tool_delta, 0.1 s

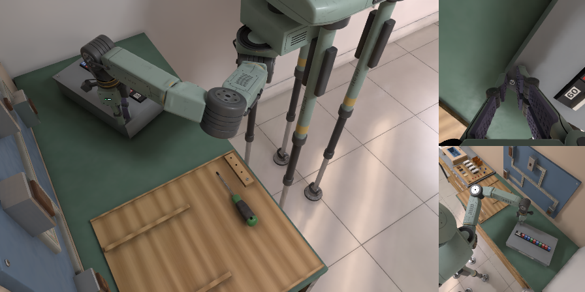R -311 828 737, 0 100 0, 7 0 100, 15. Base. Camera 923, -1 80 60, 100 1 0

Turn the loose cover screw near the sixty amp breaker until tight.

R499497501500500441500
